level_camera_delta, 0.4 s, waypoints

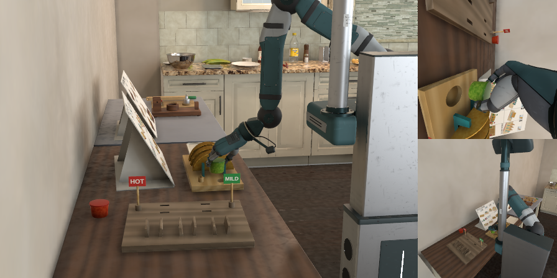R 23 505 1673, -34 75 57, -86 -1 -51, 31, tips 15 14 124, 15 76 125, 6 44 65. Base. Camera 597, 0 25 97, 100 1 0

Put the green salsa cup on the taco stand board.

R526523511501503500485t500507499i500494499m500500500 B500500500
